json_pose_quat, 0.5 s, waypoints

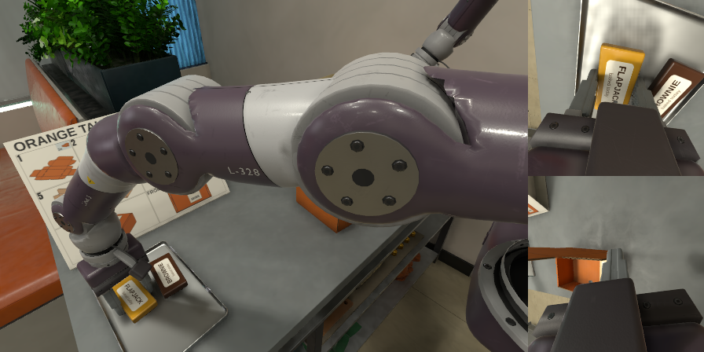R 566 -274 204, 43 44 -79, 20 -90 -39, 0. L 523 486 16, 0 0 -100, 25 -97 0, 49. Base. Camera 90 427 498, 71 -43 -56, -55 -83 -7
{"right": {"position": [0.566, -0.274, 0.204], "rotation": [0.219, -0.945, -0.050, -0.237], "gripper": 0.000}, "left": {"position": [0.523, 0.486, 0.016], "rotation": [0.001, -0.992, -0.127, -0.001], "gripper": 0.049}, "base": [0.000, 0.000, 0.000]}

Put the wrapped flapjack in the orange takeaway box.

{"left": {"position": [0.521, 0.462, 0.079], "rotation": [0.004, -0.991, -0.130, -0.003], "gripper": 0.045}, "base": [0.000, 0.000, -0.001]}
